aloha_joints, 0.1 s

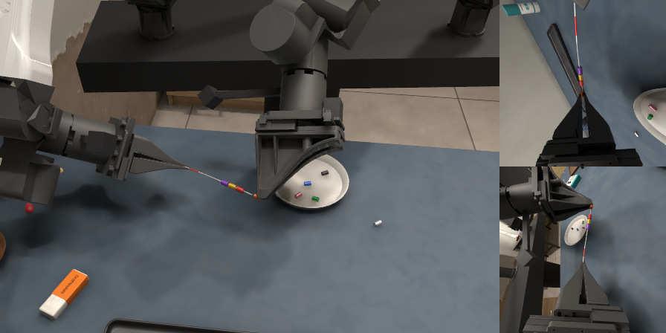R joints -14 49 88 78 37 102, 442 -228 71, -15 86 -49, 64 -29 -71, 0. L joints 49 43 86 5 123 102, 503 -121 85, 81 -10 -58, -52 33 -78, 5. Camera 913 -154 525, -72 3 -70, 3 100 1
[0.853, 0.754, 1.498, 0.085, 2.148, 1.784, 0.07, -0.242, 0.858, 1.539, 1.367, 0.651, 1.788, 0.00]

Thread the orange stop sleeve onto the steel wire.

[0.853, 0.754, 1.498, 0.085, 2.148, 1.786, 0.00, -0.242, 0.858, 1.539, 1.367, 0.651, 1.788, 0.00]
